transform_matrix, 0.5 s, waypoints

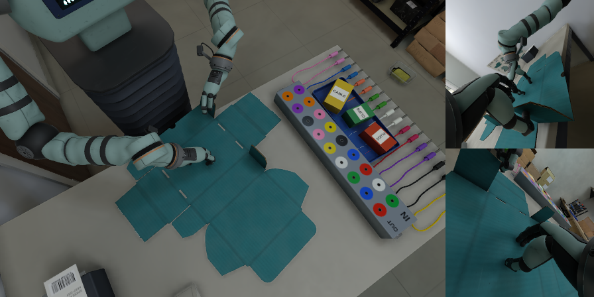R 432 -34 15, 1 0 -100, 51 86 0, 39, tips 14 15 104, 18 67 105, 3 67 105. L 339 90 61, 23 -35 -91, -50 76 -42, 28, tips 12 -11 91, 13 -68 92, 5 -36 62. Base. Camera 638 -114 697, -26 22 -94, 66 75 0
right matrix: -0.859 0.512 0.009 0.432 0.512 0.859 -0.002 -0.034 -0.009 0.003 -1.000 0.015; gripper: 0.039; thumb: 0.014 0.015 0.104; index: 0.018 0.067 0.105; middle: 0.003 0.067 0.105
left matrix: -0.835 -0.501 0.228 0.339 -0.550 0.759 -0.349 0.090 0.002 -0.416 -0.909 0.061; gripper: 0.028; thumb: 0.012 -0.011 0.091; index: 0.013 -0.068 0.092; middle: 0.005 -0.036 0.062
base: 0.000 0.000 0.000

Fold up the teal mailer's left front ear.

right matrix: -0.859 0.512 0.002 0.430 0.512 0.859 -0.006 -0.036 -0.005 -0.004 -1.000 0.001; gripper: 0.045; thumb: 0.013 0.011 0.105; index: 0.018 0.071 0.106; middle: 0.004 0.068 0.106
left matrix: -0.840 -0.479 0.255 0.341 -0.543 0.743 -0.391 0.039 -0.002 -0.467 -0.884 0.040; thumb: 0.013 -0.011 0.091
